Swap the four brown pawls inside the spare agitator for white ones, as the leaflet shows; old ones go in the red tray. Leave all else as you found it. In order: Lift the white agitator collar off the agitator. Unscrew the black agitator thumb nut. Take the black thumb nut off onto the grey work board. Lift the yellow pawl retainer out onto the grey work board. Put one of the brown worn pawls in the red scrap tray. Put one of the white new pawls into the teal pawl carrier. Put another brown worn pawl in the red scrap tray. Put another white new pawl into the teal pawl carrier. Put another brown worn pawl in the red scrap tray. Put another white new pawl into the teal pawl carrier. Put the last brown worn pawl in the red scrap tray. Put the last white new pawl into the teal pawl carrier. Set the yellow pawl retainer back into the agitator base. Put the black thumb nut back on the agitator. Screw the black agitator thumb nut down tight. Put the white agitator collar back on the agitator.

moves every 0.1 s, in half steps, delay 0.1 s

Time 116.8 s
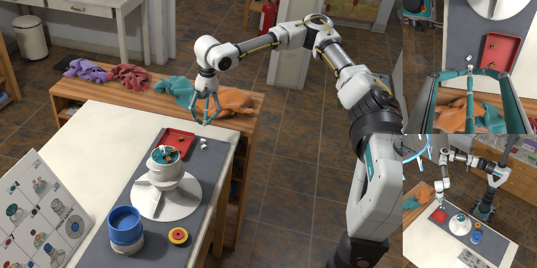C539 R507714528500600500415500553010t500488698i511506699m491505698e597634549

R452414393498370499500e433456468
R450416392498370499500
R450416392500370500500
R450418392500370500500
R449420389500370500500e424466450
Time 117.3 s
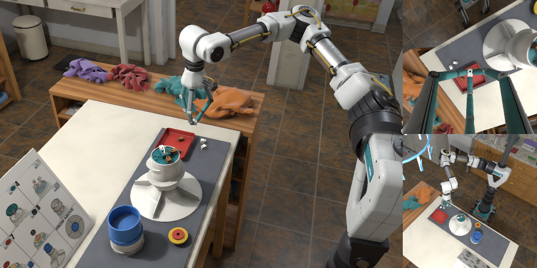C539 R496697506500600500407500463010t500489698i510506699m492505698e582624542

R445430388498370499500e422470445
R438444384500370500500e415472435
R433464380500384500500
R425478379499406502500i486489494m513493495
R425492379499436502500
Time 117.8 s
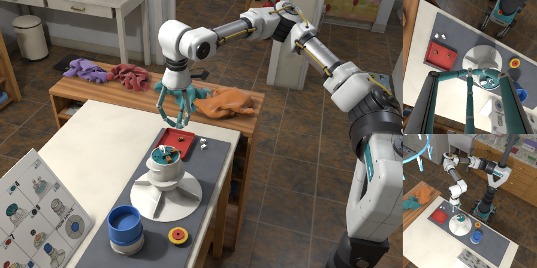C539 R483685483500600500471500404010t500489698i510506699m492505698e565618529

R426504383499464502500t500509497i488490495m510494496e413502415
R439518402t500507498i491492496m507496498
R458536433
R479542464m508495497
R493538486t500508497
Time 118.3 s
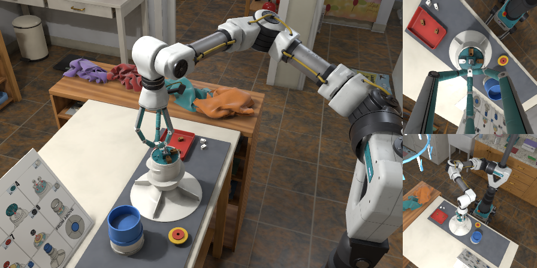C539 R470688463500600500493500400011t500488699i511506699m491505699e548618513

R500524496
hold
Rt500509497i489491495m509495496
R503500497
hold
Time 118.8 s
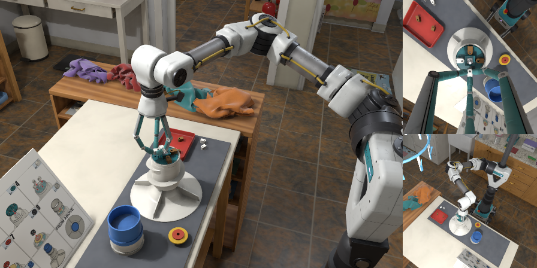C539 R469693462500600500493500400010t500488698i511506699m491505698e547621513

hold
hold
R501502498500502500500
R501508498
R501512498
R501512498500502500500
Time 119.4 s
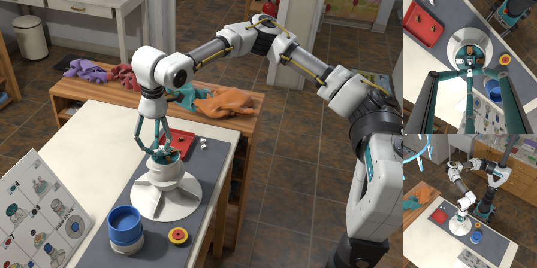C539 R469694462500600499492499400010t500488698i511506699m491505698e547622513

R502512496
R502512496
R502512496
R502510496
R502506496
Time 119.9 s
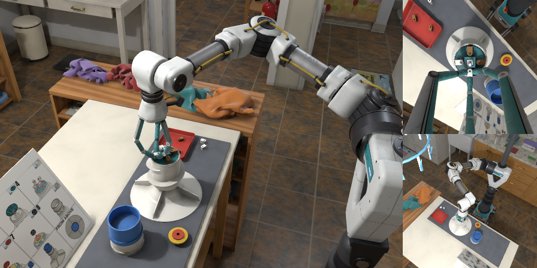C539 R469697462500600499491499400010t500488698i511506699m491505698e546623513

hold
hold
hold
Rt500507498i492493497m506496498
Rt500502499i497498499m502499499
Rt500499500i501500500m499500500
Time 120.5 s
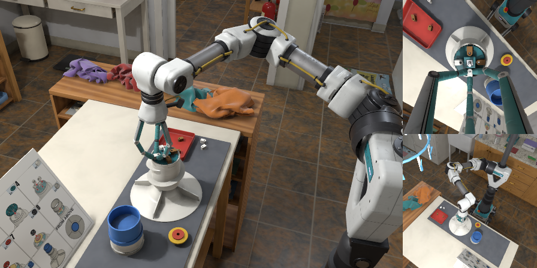C539 R469698462500600499491499400011t500488698i511506699m491505698e546624513

Rt500499500i501501500m499501500
Rt500498500i501501500m499501500
Rt500498500i502501500m498501500
hold
Rt500499500m497502500
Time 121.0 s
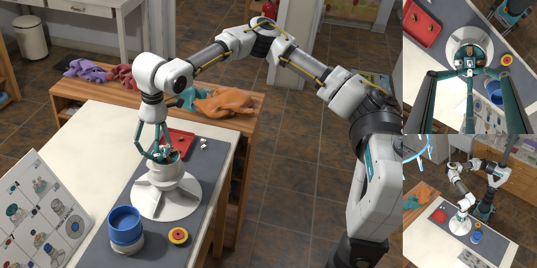C539 R469698462500600499491499400017t500485699i514508699m488507699e546624513

Rt500498501i501501500m497502501
hold
R503496499
R503486499m499500500
R501474498e502488496
R502462496e502482495
R502456496500502500500e503478493
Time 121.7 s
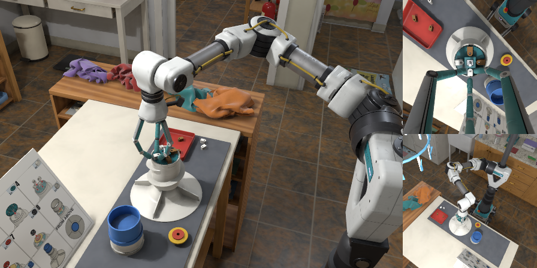C539 R469696462500600499491499400022t500483700i515509699m485509699e546623513

R504454495500510500500
R506456496500522500500
R517464492500532500500
R525476489500540500500
R532486488501542498500
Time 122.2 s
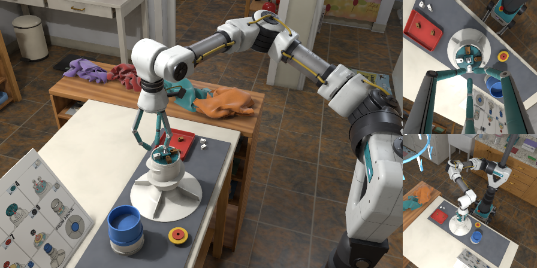C539 R470688462500600499481499402022t500483700i515509699m485509699e548618512

R536492488501542498500
R537498486501542498500e516484509
R537502486500540500500
R530510487502532501500
R525518489500524500500
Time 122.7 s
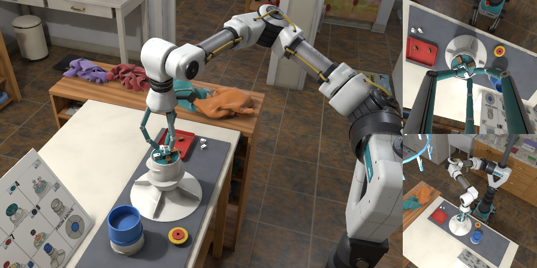C539 R476687460500600500453500412022t500483700i515509699m485509699e551615514

R515516491
hold
hold
hold
hold
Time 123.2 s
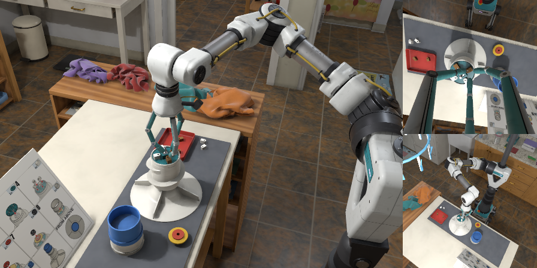C539 R480689459500600500444500417022t500483700i515509699m485509699e552615515

R501514498
R501528498
R501536498
R501536498
R502528496
R503522497
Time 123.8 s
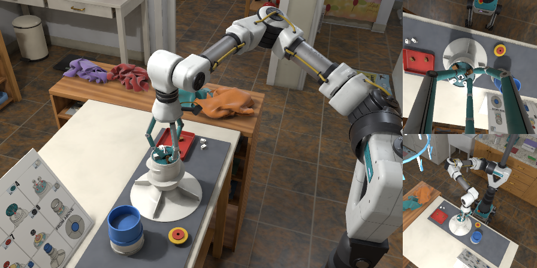C539 R479695459500600500444500417022t500483700i515509699m485509699e551617516

hold
hold
R501500498
hold
hold
hold
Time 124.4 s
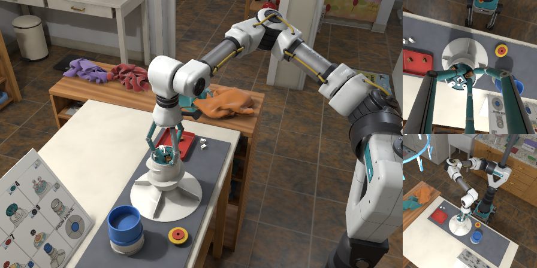C539 R479698459500600500444500417022t500483700i515509699m485509699e551619517

Rt500505500i496498500m504498500
hold
Rt500505500i500499500m504498500
Rt500502499i496498499m503498499
Rt500506498i492495497m508495497
Rt500504498i493496497m506496497
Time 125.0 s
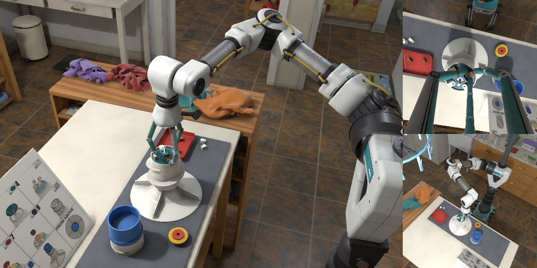C539 R479698459500600500444500417015t500487700i513508700m488507700e551619516

R502494496t500505498i493496497m506495497
R501486498t500506498i491495497m506494497
R501478498t500507497i490494496m508493496
R503470497t500507498i493496498m507494497
R502458501e506480496
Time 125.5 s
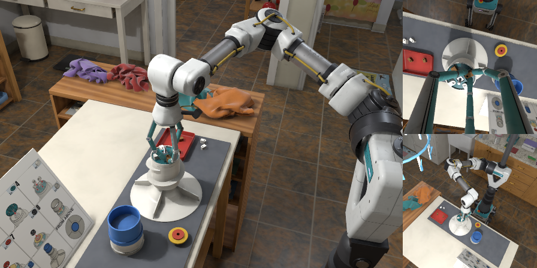C539 R479696459500600500444500417012t500488699i511506699m489506699e551618516

R501444507
R500440535
R498448573500504500500i493496497m508493497
R494466611501508498500e538504541
R493482633501512498500e544512548
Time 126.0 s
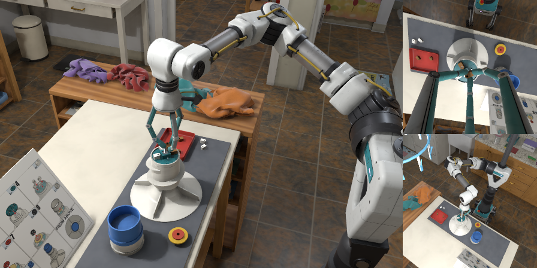C539 R479687464500600500444500417012t500488699i511506699m489506699e554615518

R495502638503514499500t500508497i493495497m509493496e542518548
R496518636502516501500e540524547
R497538633502516501500i492495497m509492496
R501556625502516501500t500508497
R504574618502516501500m510491496
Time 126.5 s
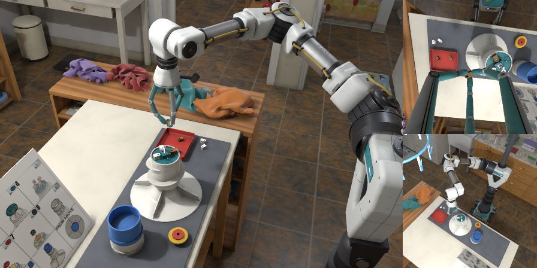C539 R477688492500600500436500423011t500488699i510506699m489506699e563618527

R504586612502516501500t500509497i491494496e526546536
R506590608502516501500m510491495
R506592608502516501500m511491495
R506594604502516501500t500510497
R504598598502516501500i491494496
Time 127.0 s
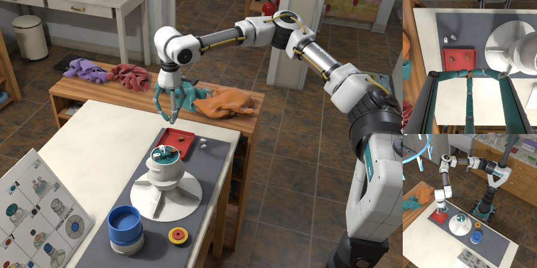C539 R478705516500600500427500431011t500488698i510506698m489506699e568628535

R504606583500514500500e503552512
R505616562e499550508
R504612539
R503594519
R502570505
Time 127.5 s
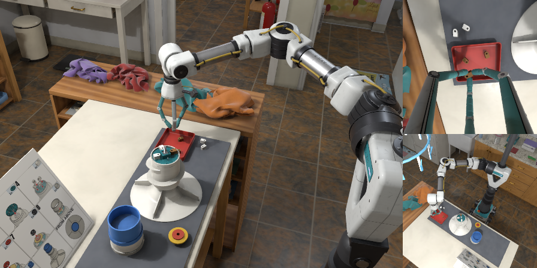C539 R478728533501600499422500438011t500488699i510506698m489506699e569638538

R503548499i491493497m511490495
R503530497502500501500
R501518498
R502510496
hold
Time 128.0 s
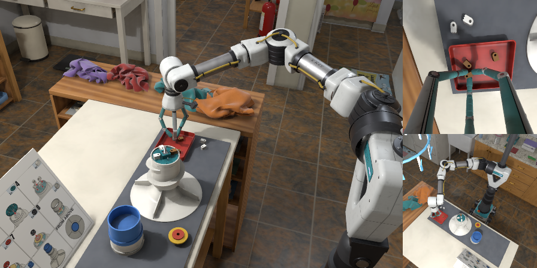C539 R479739534500600500422500438011t500488699i510505699m489505699e568643538

hold
hold
Rt500508497i494495497m509493496
Rt500503499i498498499m503497499
Rt500499500i501500500m499500500
Rt500499500i501501500m499501500
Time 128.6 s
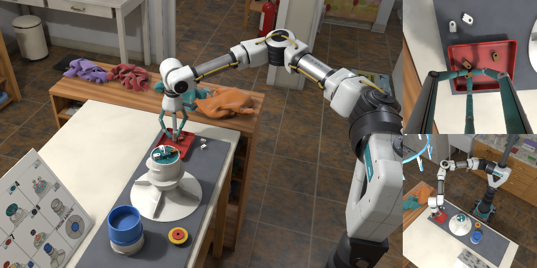C539 R478740534500600500422500438012t500487699i510505699m489505699e568643538

Rt500498500i501501500m498501500
Rt500498500i502501500
hold
Rt500499500i502502500m499501500
Rt500499500i502502500
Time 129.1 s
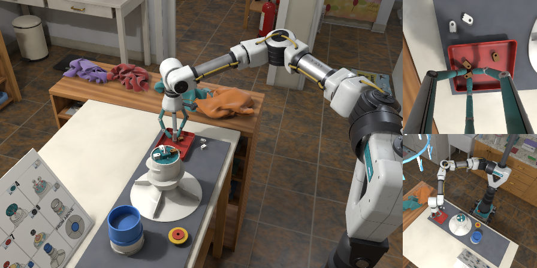C539 R478740534500600500422500438018t500484699i513507699m486507699e568643538

Rm499501500
R502494496m499501500
R502484496t500499500
R503472497
R503456499
R510444498
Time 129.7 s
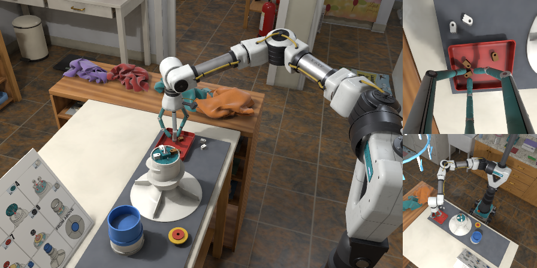C539 R478738534500600500422500438022t500483699i515509699m485508699e568643538

R535438496e536474518
R566440495i501500501
R597458493
R615478493e607494546
R615500493
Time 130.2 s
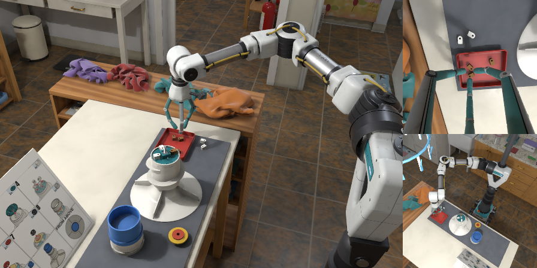C539 R487727534500600501422500438023t500482699i516509700m485508699e578638542

R605514490
R576528493
R544536496
R517528497
hold
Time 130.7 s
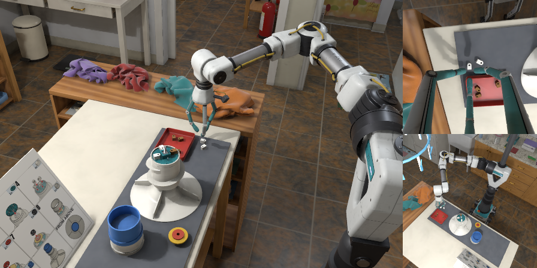C539 R506731533500600500422500438023t500482699i516509700m485508699e595640549

R502502496
hold
hold
hold
R503510497499498502500
R503524497499496502500
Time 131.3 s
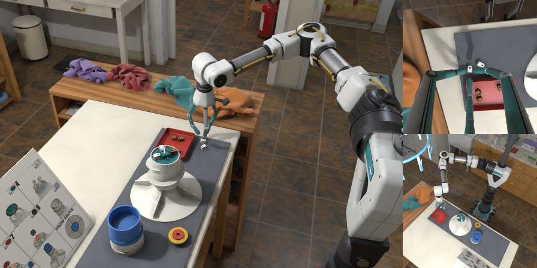C539 R506733533500600500422500438023t500482699i516509700m485508699e595641549

R505534498
R503534497
R502526496
R502520496
hold
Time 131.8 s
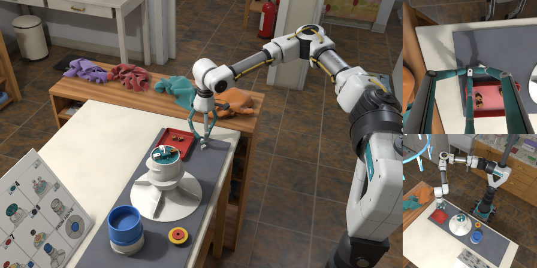C539 R507739533500600500423500437023t500482699i516509700m485508699e595643549

Ri501501500
Ri503502501m499501501
Rm498502501
R501500498i500501500
Rm496503502
